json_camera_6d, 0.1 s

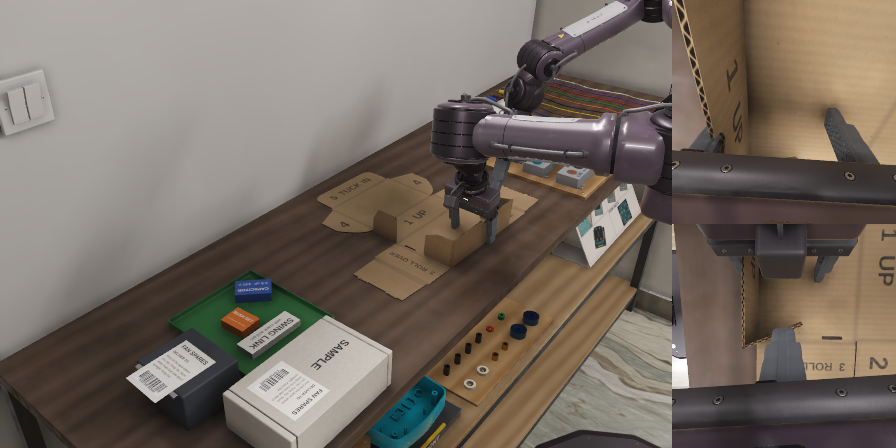R 354 -83 1507, -23 94 26, -80 -33 51, 0. L 301 14 1496, 15 74 65, -74 -36 57, 80. Base. Camera 823, -1 -85 -53
{"right": {"position": [0.354, -0.083, 1.507], "rotation": [-0.563, 0.095, -0.821, -0.795, -0.333, 0.507], "gripper": 0.000}, "left": {"position": [0.301, 0.014, 1.496], "rotation": [-0.657, 0.565, -0.499, -0.740, -0.355, 0.572], "gripper": 0.080}, "base": [0.000, 0.000, 0.000]}

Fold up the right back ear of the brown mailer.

{"right": {"position": [0.354, -0.105, 1.530], "rotation": [-0.316, 0.235, -0.919, -0.938, -0.225, 0.265], "gripper": 0.000}, "left": {"position": [0.302, 0.023, 1.500], "rotation": [-0.653, 0.567, -0.503, -0.738, -0.323, 0.593], "gripper": 0.080}, "base": [0.000, 0.000, 0.000]}
